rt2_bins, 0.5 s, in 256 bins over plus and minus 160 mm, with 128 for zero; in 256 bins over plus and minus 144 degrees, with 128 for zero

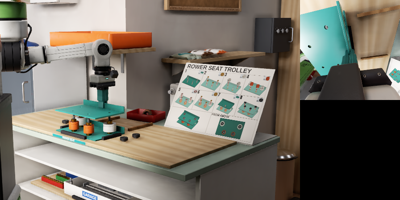R 718 -289 113, 0 1 -100, 68 -74 -1, 5. Base. Camera -1092 -309 449, 98 -9 -17, -9 -100 0

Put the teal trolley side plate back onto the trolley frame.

0 128 128 121 128 128 128 255 128 128 128
